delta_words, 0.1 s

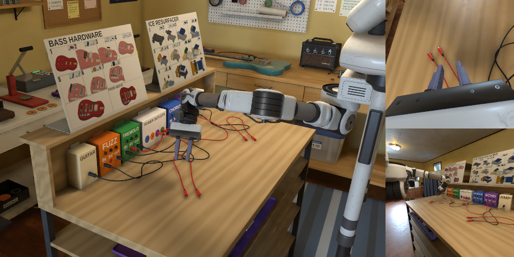R -17 650 1260, -12 79 -60, -98 -1 18, 30. Base. Camera 1600, 1 39 92, 100 -3 0

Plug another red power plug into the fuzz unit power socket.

R right 10 down 11 near 39 ccw 15 B500500500
